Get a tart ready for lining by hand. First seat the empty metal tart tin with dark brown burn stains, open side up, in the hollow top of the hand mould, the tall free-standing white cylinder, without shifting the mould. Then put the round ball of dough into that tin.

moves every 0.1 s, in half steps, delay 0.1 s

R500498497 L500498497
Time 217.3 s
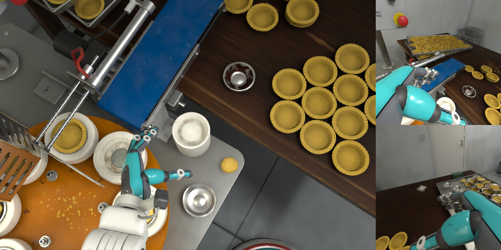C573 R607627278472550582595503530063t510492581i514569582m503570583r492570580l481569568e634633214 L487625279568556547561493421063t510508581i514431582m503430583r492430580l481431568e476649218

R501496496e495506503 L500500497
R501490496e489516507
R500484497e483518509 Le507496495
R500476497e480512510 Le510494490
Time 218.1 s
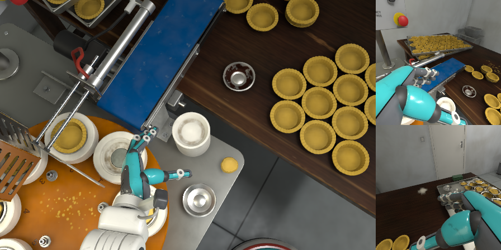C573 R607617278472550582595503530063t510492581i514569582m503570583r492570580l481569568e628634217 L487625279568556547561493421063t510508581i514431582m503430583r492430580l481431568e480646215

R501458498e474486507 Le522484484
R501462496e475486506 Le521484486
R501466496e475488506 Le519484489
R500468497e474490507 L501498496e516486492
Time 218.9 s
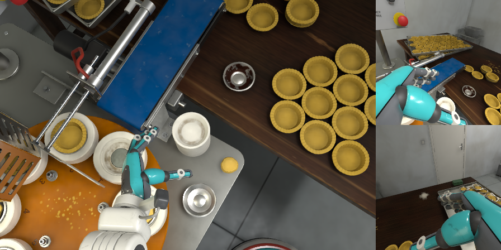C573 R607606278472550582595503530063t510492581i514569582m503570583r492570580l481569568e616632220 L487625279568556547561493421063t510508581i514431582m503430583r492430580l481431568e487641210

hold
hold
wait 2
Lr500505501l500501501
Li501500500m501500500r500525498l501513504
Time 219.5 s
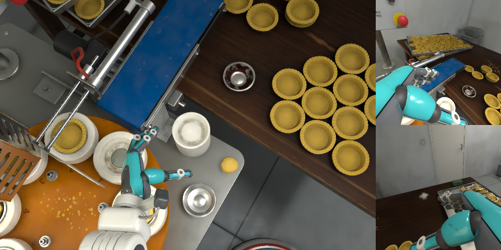C573 R607605278472550582595503530063t510492581i514569582m503570583r492570580l481569568e615632220 L487625279568556547561493421063t510508581i514431582m503430583r492430580l481431568e487641210

Li502500500r501542480l504534499
Lr502537467l505542481
Lm501500500r501520469l503529469
Lr501504482l501511473
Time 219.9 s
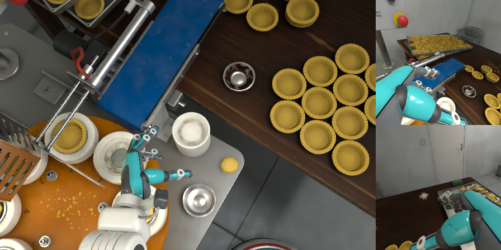C573 R607605278472550582595503530063t510492581i514569582m503570583r492570580l481569568e615632220 L487625279568556547561493421063t510508581i516431582m504430583r493473557l485471561e487641210

Ll500500486
Lr500500496
L503506505t500486501i500514501m500512500
L510520520
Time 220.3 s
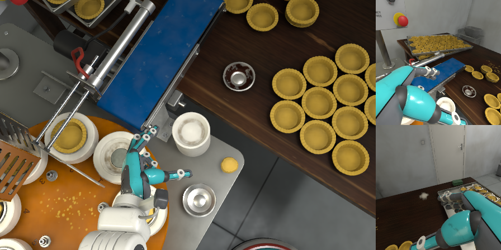C573 R607605278472550582595503530063t510492581i514569582m503570583r492570580l481569568e615632220 L487625279568556547561493421063t510508581i516431582m504430583r493474545l486474540e487641211

L515532532499498502500t500487500i500512500m500512500
L518538539496498505500t500491500i500509500m500512500
L524546547494500511500t500496500i500505500m500507500
L534558557493504515500t501485498i499508499m500509498r500500499l500500499
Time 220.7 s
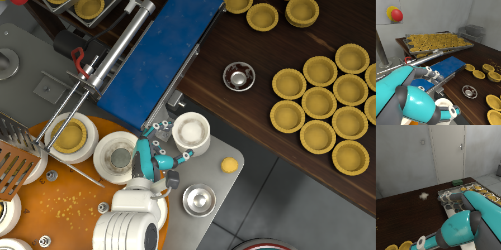C573 R607605278472550582595503530063t510492581i514569582m503570583r492570580l481569568e615632220 L491632287567558547561493421035t510492582i516447583m504447583r493474544l486474540e488644215

L544568567491508524500t500495500i500505500m500504500
L553576575490512535500t500496500m500504500
L561578578493518548500t501484495i499510498m500509498
L566576575497524556500t500501500i500501500m500501500
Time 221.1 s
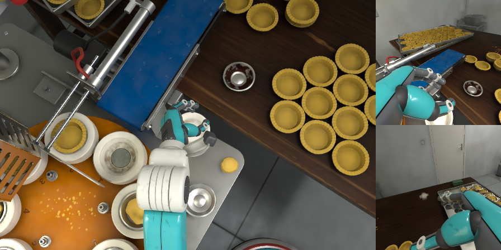C573 R607605278472550582595503530063t510492581i514569582m503570583r492570580l481569568e615632220 L500648302556574538556500417022t510485582i516453583m504453583r493474543l486474539e490645226

L565570569502528562500i500499500
L560562560505530565500t499509502
L553550549506530561500
L544540537509528553500
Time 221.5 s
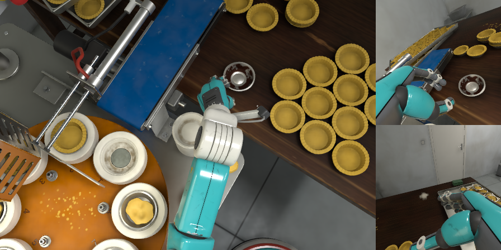C573 R607605278472550582595503530063t510492581i514569582m503570583r492570580l481569568e615632220 L513663316525592531533522408021t510484582i515454583m504453582r493474543l486474539e494646239

L535532530510526546500
L530526523508524539500
R500498497 L523518516506516528500
L511506506504508514500
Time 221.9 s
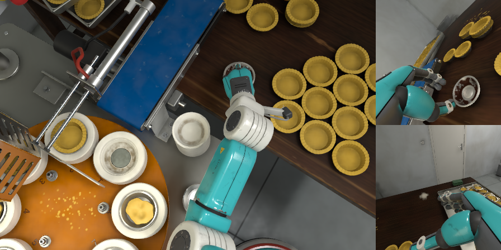C573 R607605278472550582595503530063t510492581i514569582m503570583r492570580l481569568e615632220 L520670323501594534507534406022t510485582i516454583m504453582r493474543l486474539e498646245

hold
hold
hold
hold
hold
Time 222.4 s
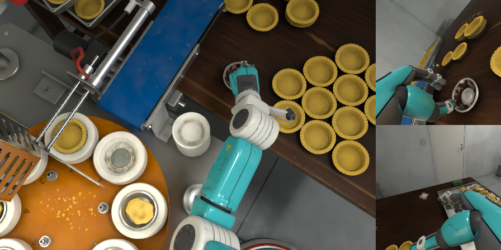C573 R607605278472550582595503530063t510492581i514569582m503570583r492570580l481569568e615632220 L520671323498594535504535407022t510485582i516454583m504453582r493474543l486474539e498646245

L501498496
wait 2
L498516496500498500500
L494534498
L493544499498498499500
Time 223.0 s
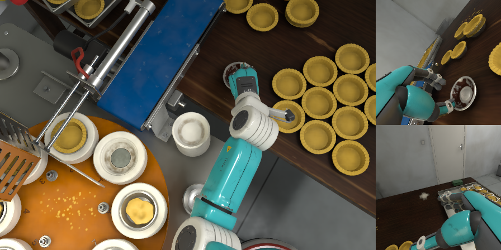C573 R607605278472550582595503530063t510492581i514569582m503570583r492570580l481569568e615632220 L520675323498594535505535407022t510485582i516454583m504453582r493474543l486474539e499647245

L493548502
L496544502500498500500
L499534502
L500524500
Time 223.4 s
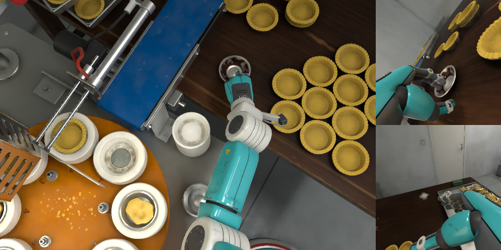C573 R607605278472550582595503530063t510492581i514569582m503570583r492570580l481569568e615632220 L519684324498594535506535406022t510485582i516454583m504453582r493474543l486474539e503649245

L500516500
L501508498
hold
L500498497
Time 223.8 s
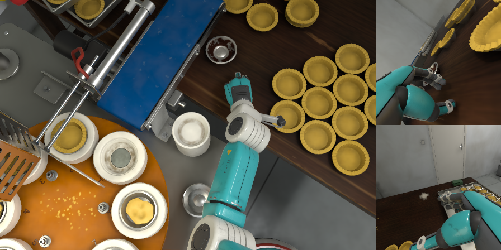C573 R607605278472550582595503530063t510492581i514569582m503570583r492570580l481569568e615632220 L519687325498594535506535406022t510485582i516454583m504453582r493474543l486474539e504649245

hold
hold
L496480505500496500500
L493464515502492501500
L489454527503486500500
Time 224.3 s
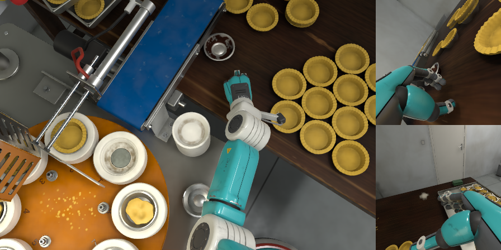C573 R607605278472550582595503530063t510492581i514569582m503570583r492570580l481569568e615632220 L518683327497594535509535407022t510485582i516454583m504453582r493474543l486474539e504648247

L486452534503480500500
L481458544504476501500
L478466551504476501500
L478476551504478501500
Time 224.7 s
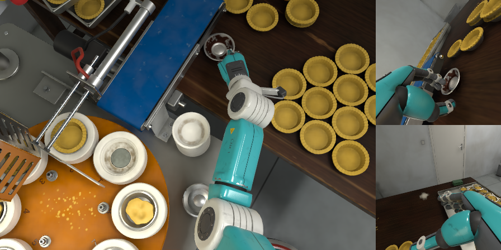C573 R607605278472550582595503530063t510492581i514569582m503570583r492570580l481569568e615632220 L514675336491593536523537410022t510485582i516454583m504453582r493474543l486474539e509645255

L482482542503482502500
L490490523502490501500
hold
hold
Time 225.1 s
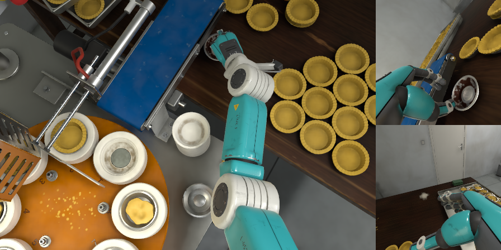C573 R607605279472550582595503530063t510492581i514569582m503570583r492570580l481569568e615632220 L511673343488592536530538413022t510485582i516454583m504453582r493474543l486474539e513641261

hold
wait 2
R501500496
R501510496e470526509 L501508496e509508505
R500524497e440552519 L501522496e516528502
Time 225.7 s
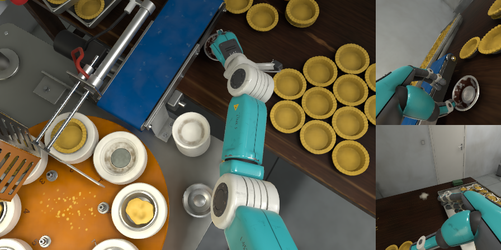C573 R607606278473550582595503530063t510492581i514569582m503570583r492570580l481569568e613634221 L511673343487592536530539413022t510485582i516454583m504453582r493474543l486474539e513642261

R500536497e429560523 L501532496e520542503
R500534497e431552520 L501532496e520540503
R501520496e432532518 L501518496e519526502
Re450512512 Le515508504
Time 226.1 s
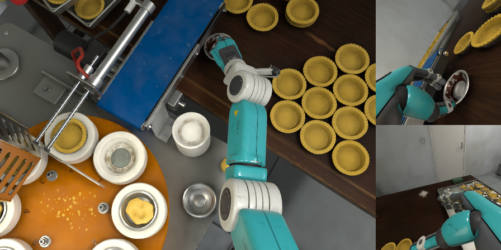C573 R607613279472550582595503530063t510492581i514569582m503570583r492570580l481569568e598645225 L511680343487592536530538413022t510485582i516454583m504453582r493474543l486474539e517650260

hold
hold
hold
hold
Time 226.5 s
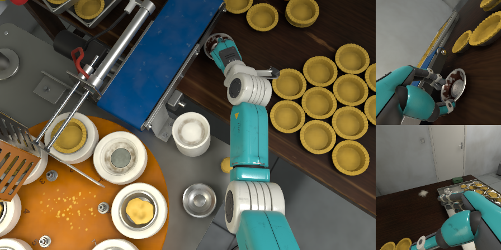C573 R607613278472550582595503530063t510492581i514569582m503570583r492570580l481569568e595645226 L511680343487592536530538413022t510485582i516454583m504453582r493474543l486474539e518651260

L498508499
L497518500500498500500
L498520499
L500518497
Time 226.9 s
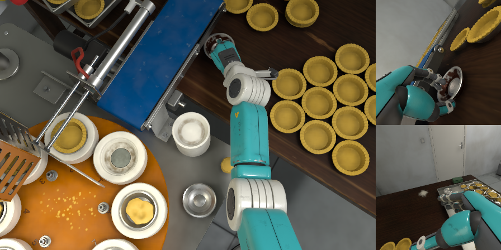C573 R607613278472550582595503530063t510492581i514569582m503570583r492570580l481569568e596645226 L511684344487592536531538413022t510485582i516454583m504453582r493474543l486474539e519650262

L500514497
L500510497
L500504497
hold
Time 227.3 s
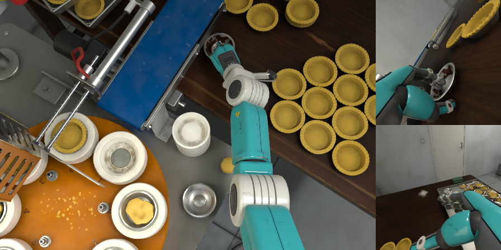C573 R607613278472550582595503530063t510492581i514569582m503570583r492570580l481569568e596645226 L511687344487592536531538413022t510485582i516454583m504453582r493474543l486474539e519648263

hold
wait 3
L501496493
hold
L501496493
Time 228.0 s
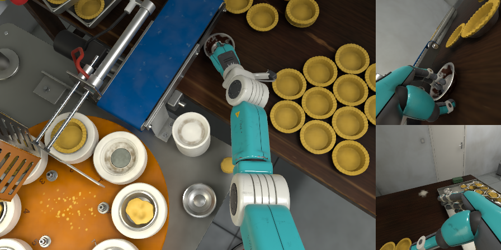C573 R607613278472550582595503530063t510492581i514569582m503570583r492570580l481569568e596645226 L511687344487592536531538413022t510485582i516454583m504453582r493474543l486474539e519648263

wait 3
Lt500495500i500505500m500505500
hold
Lt500495500i500506500
Lt500496500i500506500m500505500
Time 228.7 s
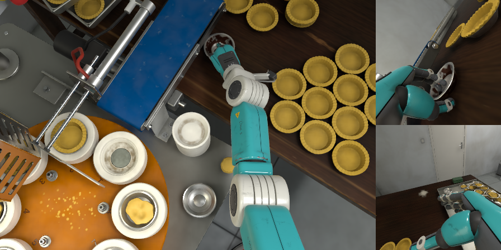C573 R607613278472550582595503530063t510492581i514569582m503570583r492570580l481569568e596645226 L511687344487592536531538413014t510481582i516458583m504457583r493474543l486474539e519649263

Lt500496500i500506500m500505500
Lt500496500i500506500m500505500
Lt500495500i500506499m500505500
Lt500495500m500505500
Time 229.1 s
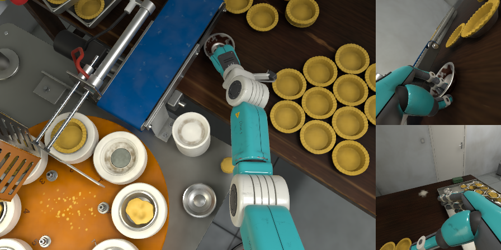C573 R607613278472550582595503530063t510492581i514569582m503570583r492570580l481569568e596645226 L511687344487592536531538413004t510477582i516464583m504463583r493474543l486474539e519649263

L499496494t500495500m500505500
Lt500496498m500501499
Lt501491496i498504498m499503497
Lt502486493i498507497m499505496r500500498l501500498
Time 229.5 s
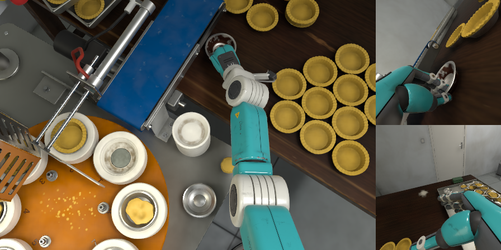C573 R607613278472550582595503530063t510492581i514569582m503570583r492570580l481569568e596645226 L511687344487592536531538413000t510475583i516466583m504465583r493474543l486474539e519649263

L503492492t502486494m499506496
L510484490m500506497
L514476486r500500498l500500498
L516468482
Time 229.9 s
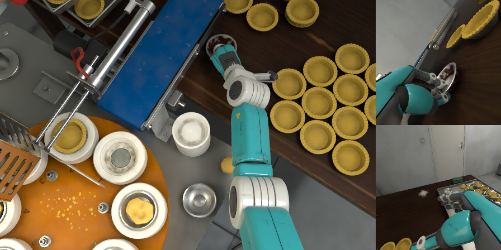C573 R607613278472550582595503530063t510492581i514569582m503570583r492570580l481569568e596645226 L512685343487592536531538413000t510474582i516467582m504465582r493474541l486474537e519651261

L513456480r500500498
L510442477502500501500
L500434464r500500498l500499499
L486432446503502500500
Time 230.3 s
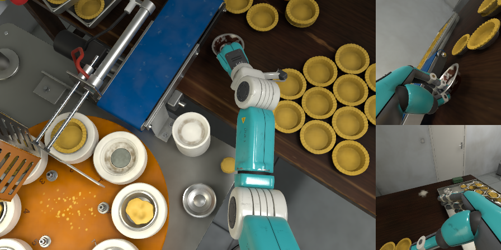C573 R607613278472550582595503530063t510492581i514569582m503570583r492570580l481569568e596645226 L514675339487592537531539413000t510474582i516467582m505465582r493474540l486474535e518654256

L474446426504502501500
L465470412
L460490402502500501500
L458500401503502502500
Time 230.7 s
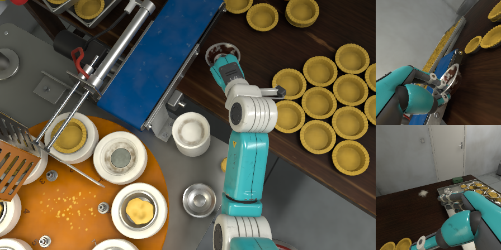C573 R607613278472550582595503530063t510492581i514569582m503570583r492570580l481569568e596645226 L508666323487591539530541414000t510474582i516467582m505465582r493474538l486473535e509660241

L460502405504502501500
L461502414
L465502424502500501500
L473500438502500501500e475488435
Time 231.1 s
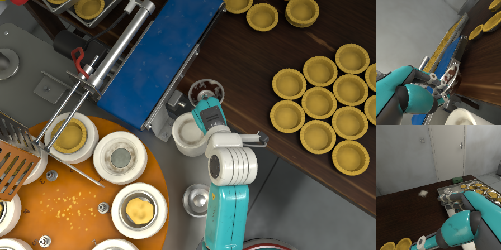C573 R607613278472550582595503530063t510492581i514569582m503570583r492570580l481569568e596645226 L500667305487590541529543414000t510474582i516467582m505465582r493474538l486473535e503661222

L478500447502500501500t503487495i497507497r500499499l500499499e469482445
L481500457e475480455
L488500470e486486469
L495500483e496494486
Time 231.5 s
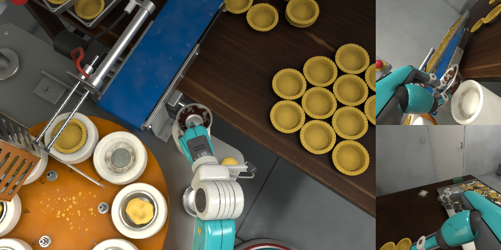C573 R607613278472550582595503530063t510492581i514569582m503570583r492570580l481569568e596645226 L495667295486590541528544415000t510473582i515467583m505465582r494473537l485472534e498657212

hold
hold
hold
hold
hold
